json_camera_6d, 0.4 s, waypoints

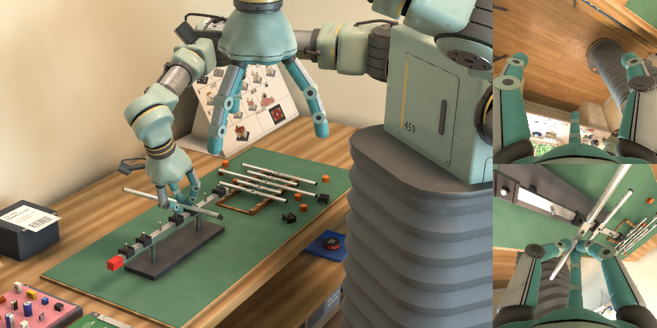R -134 79 1714, 22 71 67, 50 -67 55, 7, tips 0 -16 147, 7 6 147, -7 6 147. L 13 -50 1042, -1 92 40, -38 -37 85, 142, tips 0 82 147, 71 -41 147, -71 -41 147. Base. Camera 906, 1 -92 -40
{"right": {"position": [-0.134, 0.079, 1.714], "rotation": [-0.839, -0.215, 0.500, 0.500, -0.668, 0.551], "gripper": 0.007, "thumb": [0.000, -0.016, 0.147], "index": [0.007, 0.006, 0.147], "middle": [-0.007, 0.006, 0.147]}, "left": {"position": [0.013, -0.050, 1.042], "rotation": [-0.925, 0.147, -0.351, -0.380, -0.373, 0.846], "gripper": 0.142, "thumb": [0.000, 0.082, 0.147], "index": [0.071, -0.041, 0.147], "middle": [-0.071, -0.041, 0.147]}, "base": [0.000, 0.000, 0.000]}

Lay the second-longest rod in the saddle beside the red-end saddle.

{"right": {"position": [-0.181, 0.116, 1.645], "rotation": [-0.834, -0.217, 0.507, 0.505, -0.673, 0.541], "gripper": 0.000, "thumb": [0.000, -0.005, 0.142], "index": [0.004, -0.002, 0.144], "middle": [-0.004, -0.002, 0.145]}, "left": {"position": [0.013, -0.050, 1.041], "rotation": [-0.925, 0.146, -0.352, -0.381, -0.374, 0.846], "gripper": 0.142, "thumb": [0.000, 0.082, 0.147], "index": [0.071, -0.041, 0.147], "middle": [-0.071, -0.041, 0.147]}, "base": [0.000, 0.000, 0.000]}
